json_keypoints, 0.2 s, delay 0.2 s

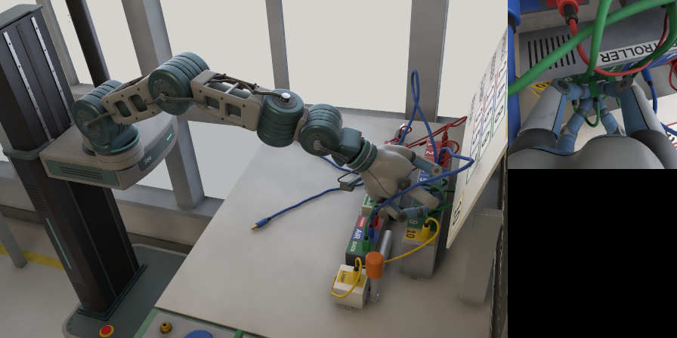R 896 -119 976, 75 18 -63, 45 56 69, 4, tips 0 -14 154, 22 0 158, 0 9 152, -8 0 151. Base. Camera 938 -900 1634, -37 72 -59, 92 38 -12
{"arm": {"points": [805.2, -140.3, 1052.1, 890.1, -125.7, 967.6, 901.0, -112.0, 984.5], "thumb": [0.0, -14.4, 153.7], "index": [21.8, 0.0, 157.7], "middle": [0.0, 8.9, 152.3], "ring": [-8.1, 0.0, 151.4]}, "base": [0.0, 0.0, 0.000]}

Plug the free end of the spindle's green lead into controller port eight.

{"arm": {"points": [804.0, -142.2, 1047.8, 890.0, -125.6, 965.1, 898.9, -114.5, 979.1], "thumb": [0.0, 6.4, 140.8], "index": [-19.0, 0.0, 128.6], "middle": [0.0, -17.7, 131.0], "ring": [16.0, 0.0, 132.3]}}
